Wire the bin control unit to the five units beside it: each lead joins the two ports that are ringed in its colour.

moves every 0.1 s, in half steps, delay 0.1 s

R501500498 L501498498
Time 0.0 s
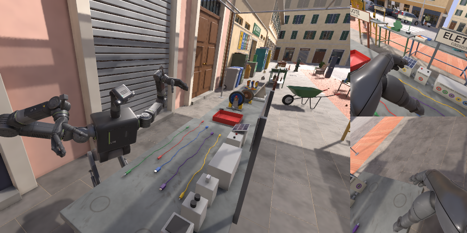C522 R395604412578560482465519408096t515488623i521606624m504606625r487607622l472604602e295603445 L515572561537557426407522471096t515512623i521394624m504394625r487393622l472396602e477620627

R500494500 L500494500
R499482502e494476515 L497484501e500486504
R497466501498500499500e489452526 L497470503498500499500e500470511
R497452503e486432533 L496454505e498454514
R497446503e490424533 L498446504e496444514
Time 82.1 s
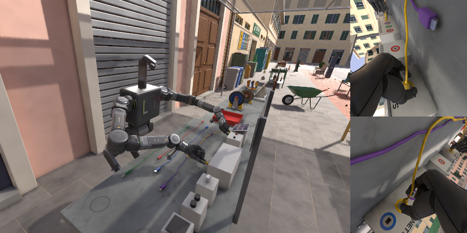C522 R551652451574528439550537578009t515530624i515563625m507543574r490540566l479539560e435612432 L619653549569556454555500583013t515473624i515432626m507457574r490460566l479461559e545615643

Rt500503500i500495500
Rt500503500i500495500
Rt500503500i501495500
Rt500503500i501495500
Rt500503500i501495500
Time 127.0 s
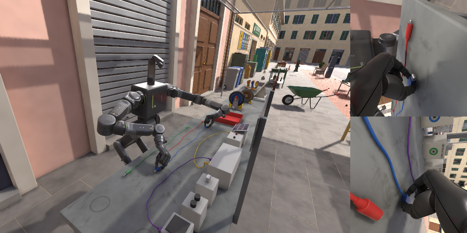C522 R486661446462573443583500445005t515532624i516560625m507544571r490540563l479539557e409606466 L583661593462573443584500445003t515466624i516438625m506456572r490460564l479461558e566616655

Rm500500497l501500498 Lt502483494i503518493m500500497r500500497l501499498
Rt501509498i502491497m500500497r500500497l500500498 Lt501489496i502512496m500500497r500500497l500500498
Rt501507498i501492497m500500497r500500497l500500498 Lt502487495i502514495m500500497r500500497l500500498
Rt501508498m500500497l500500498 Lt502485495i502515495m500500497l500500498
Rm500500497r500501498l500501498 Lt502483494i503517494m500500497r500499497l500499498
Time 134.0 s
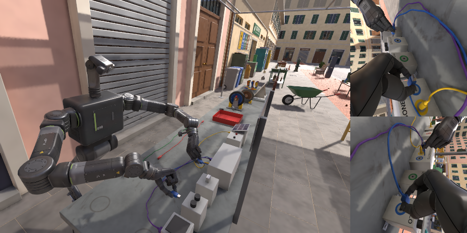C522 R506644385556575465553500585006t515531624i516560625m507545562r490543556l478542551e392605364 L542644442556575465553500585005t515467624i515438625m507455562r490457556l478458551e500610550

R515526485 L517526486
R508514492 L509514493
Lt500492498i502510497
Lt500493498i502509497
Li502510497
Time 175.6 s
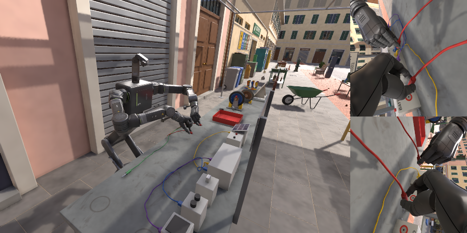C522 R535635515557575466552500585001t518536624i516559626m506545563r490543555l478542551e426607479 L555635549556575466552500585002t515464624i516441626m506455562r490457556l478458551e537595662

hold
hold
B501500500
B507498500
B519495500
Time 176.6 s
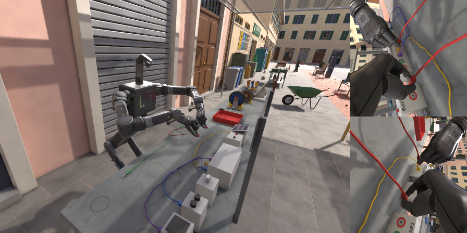C522 R547635502557575466552500585002t517536624i516559626m506545563r490543555l478542551e439608466 L568635536557575465552500585002t515464624i516441626m506455562r490457556l478458551e549595649

B543490500
B533492500
B521495500
hold
hold
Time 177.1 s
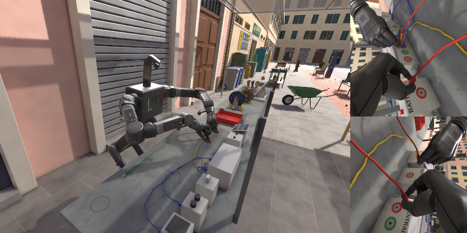C522 R562636486556575466552500585002t516536624i516559626m506545563r490543555l478542551e453607451 L583636520556575465552500585002t515464624i516441626m506455562r490457556l478458551e564595634

R495494507
hold
hold
hold
hold
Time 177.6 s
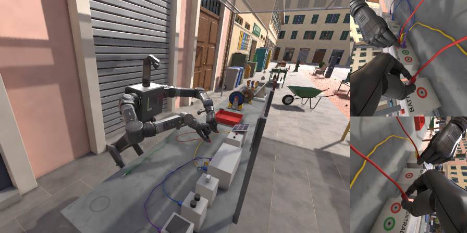C522 R561635487557575466552500585002t516536624i516559626m506545563r490543555l478542551e453607451 L582635521557575465553500585002t515464624i516441626m506455562r490457556l478458551e564595634

L497496503
hold
Rt499509498i501489497
hold
R515516491 L515516491
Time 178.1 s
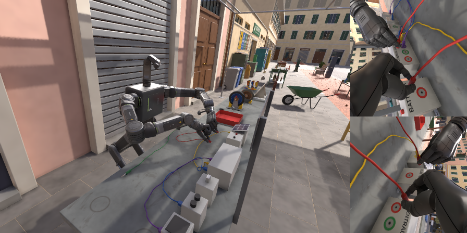C522 R561635487557575466552500585002t515535625i516559626m506545563r490543555l478542551e453607451 L582635521557575465552500585002t515464624i516441626m506455562r490457556l478458551e564595634

R536538483 L536538483
R545552476 L547552477
R543548477 L543548477
R531538483 L531538483
R520530489 L522530490
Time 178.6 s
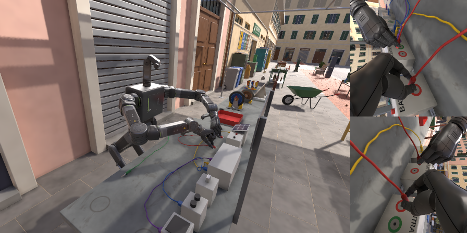C522 R570644482556575466552500585002t515535625i516559626m506545563r490543555l478542551e458611454 L591644516556575465552500585002t515464624i516441626m506455562r490457556l478458551e564600629

R509518493498502499500 L511518494
R503506497 L503506497
R500498500
hold
hold
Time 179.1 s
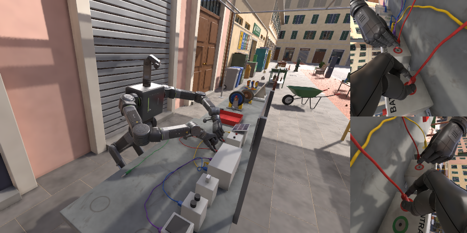C522 R573649481556575465553500585002t515535625i516559626m506545563r490543555l478542551e460613456 L594649515557575465552500585002t515464624i516441626m506455562r490457556l478458551e564602626

R500500500501502498500 L500500500502502501500
R502504501 L502502496
R503502499 L504502495
R505500498498502499500 L504500495499500502500
R507496494 L508498497
R508498492 L509498495
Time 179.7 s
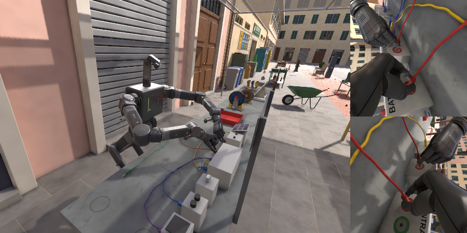C522 R574650480556574464554500584002t515535625i516559626m506545563r490543555l478542551e461614456 L595650514555575465553500585002t515464624i516441626m506455562r490457556l478458551e564603624

R505496493
Rt501513496i502489496 L503498499
Rt500514495i502487495
Rt500516494i502485494
Rt501518494i503483494 Lt501489497i502512497m500500501
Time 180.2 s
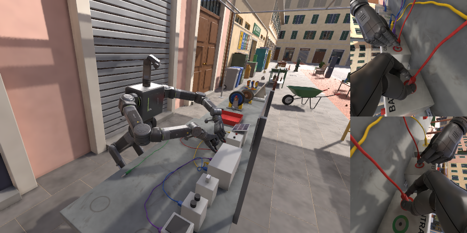C522 R575650480556574464554500584002t516535625i516559626m506545563r490543555l478542551e462614456 L596650513555576465553500585002t515464624i516441626m506455562r490457556l478458551e564603624

Rt501519493i503482493 Lt500487496i502513496
R504498495t502528488i505473488m500500501r500500501 L503498499t502479493i504521492r500500501
R508500492t503533484i507468483 L511498496t503470486i506529485m500500501
R508498491i507467483 L515498496t504467484i506533482
R508498491 L516500494i504533482r500499499
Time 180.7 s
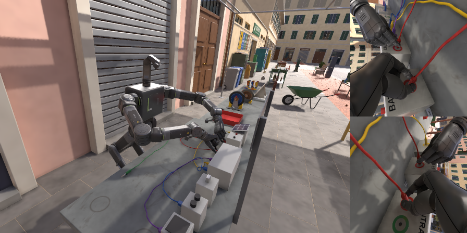C522 R575650479556574464554500584000t516537624i516558626m506545563r490543556l478542551e462614457 L597650513555576465553500585000t515463624i517442626m506455563r490457557l478458551e564604623

R509498489t502533484m500500499r500500499 L520500493m500500499
R512500483 L525500493
R515500480 L524500495
R517500475
R519502476
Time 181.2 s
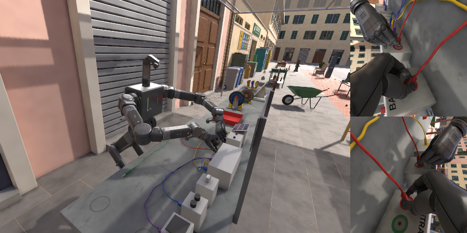C522 R576649479556575464554500584000t517537624i516558626m506545562r490543556l478542551e463614458 L598649512554576465554501584000t516463624i517441626m506455563r490457556l478458551e564605621

hold
hold
hold
L520500498
L519500497
R507502488 L512500498
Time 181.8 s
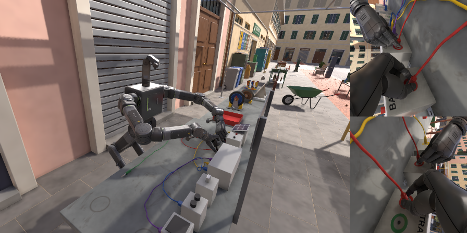C522 R577649478556575464553500584000t518537624i516558626m506545562r490543556l478542551e464614458 L599649512554576465554501584000t516462624i517441626m506455562r490457556l478458551e564605621

R502502494 L505500498e502488505
R500502500 L498500499
R497500503 L493500501
R499500502t503533484 L496498498
R500500500 L499498497
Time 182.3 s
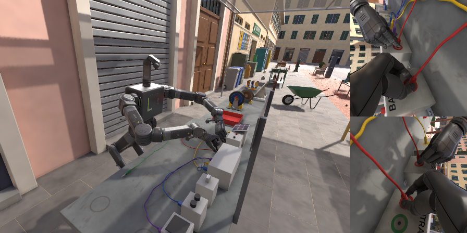C522 R576649478556574464554500584000t516536624i516558626m506545562r490543556l478542551e463614457 L598650512555576465553500585000t515463624i516441626m506455562r490457556l478458551e565603622

R501500498500500500500 L501498498
hold
hold
R500498500t503526489i505475489 L498496499t503475489i504525488
R499496502t501509497i502491497 Lt501491497i501509497
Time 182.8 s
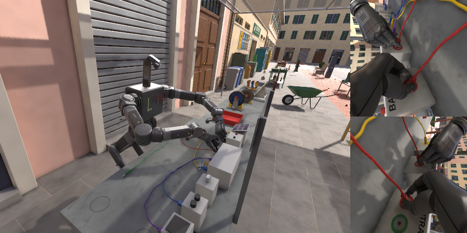C522 R576649479556574464554500584000t517536624i516558626m506545562r490543556l478542551e463614457 L598650512555576465553500585000t515463624i516441626m506455562r490457556l478458551e565603622

R497496501t500499500i500501500 L496494500t500501500i500499500
R495494502t500499500i500501500 L495492502t500501500i500499500
R492492503t500499500i500502500 L492490503t500501500i500498500
R487484505500502500500t500501500i500499500e494488493 L488484508t500499500i500501500
R467468510500510500500t500498499i499503499 L474468524501492498500t500503500i500497500
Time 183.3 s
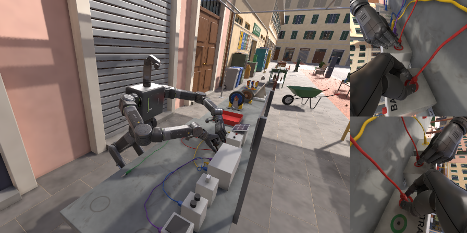C522 R576648479556574463555500584004t517534625i516560626m506545562r490543556l478542551e462613456 L597648513555576465553500585003t515465624i516439626m506455562r490457556l478458551e565602623

R446454509500520500500t499492500i499508500m500500502r500499502l500499501 L463452545501480498500t500509500i499492500m500500502r500500503l500500502
R432456497500534500500t499489500i499511500m500499507r500498506l501498505 L464454563501466498500t500512500i499490500m500501507r500502506l501502505
R430468481500548500500t499491500m500499505r500498504l500499504 L473470573502454501500m500501505r500504505l500501503
R435486463500556500500m500499507r500498506l501499506 L487486577500446500500m500501508r500502505l501502505
R439496454500558500500m500500505r500499505 L496494579500442500500m500501504r500499503
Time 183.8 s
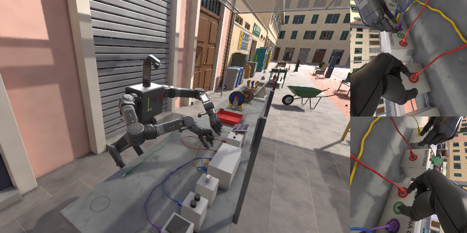C522 R560640476542574447578500562019t515523624i515571626m506543569r490541561l478540555e452611451 L591640529564575484525499597019t515477624i515429626m507456569r490460562l478460555e563597637

R442500449500558500500m500500505l501499504 L500502581500442500500i500500499m500501504r500499503l501501504
R440500448500556500500l500500502 L502500581501444498500m500500502r500500502l500500502
R439500450498558499500r500500501 L502500581501444498500
R440500448497558501500m500500501 L502500581501444498500m500499501r500501501
R440502448499556502500 L500502581501444498500
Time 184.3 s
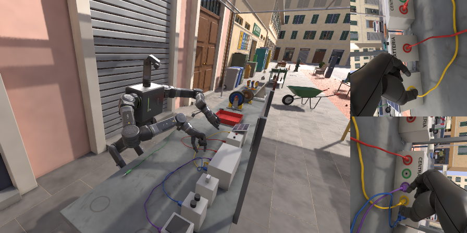C522 R544640462512574433599499517020t515523624i515571626m506543574r490540565l479539559e447614450 L591640551565574516476500597019t515477624i515429625m507457573r490459565l479461559e561600645

R440502446499556502500e494498499 L501502583501442498500e499500508
R440502448499556502500 L504502582501442498500e498498506
R440500446497558501500 L504502582503444499500e498500506
R439502445499558502500 L503504584503444499500e498504506
R440500446500554500500 L504502582503446499500e497502512
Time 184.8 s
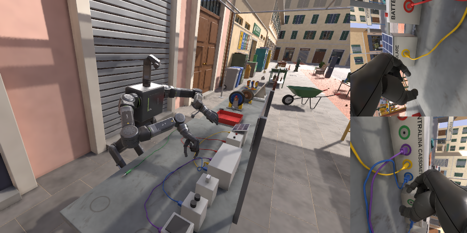C522 R527641448478573436595500468020t515523624i515571626m507543574r490540566l479539559e446614450 L592641573551574545433500574020t515477624i515429625m507456574r490460566l479461559e560601648

R442502447500542500500 L504502578502458501500
R450500455497528501500 L502500566502474501500
R468500473499514502500 L499500543502486501500
R485498489
R498498499500500500500 L499500502500500500500
